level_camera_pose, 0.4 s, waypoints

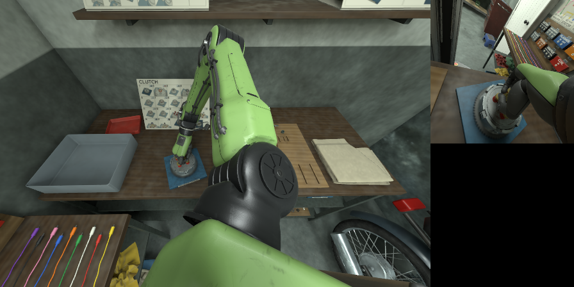R -139 592 362, 0 100 -3, -45 -3 -89, 0, tips 18 36 106, 19 56 108, 7 44 64, -10 42 57. Base. Head -66 52. Camera 690, 0 79 61, 100 0 0
R465648340500600497455497411000t500500500i500500500m500500500r500500500 B500500500 E500500

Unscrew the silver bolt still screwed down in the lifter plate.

R465648340500600497482497402000t501507496i501492495m500501499r500500499
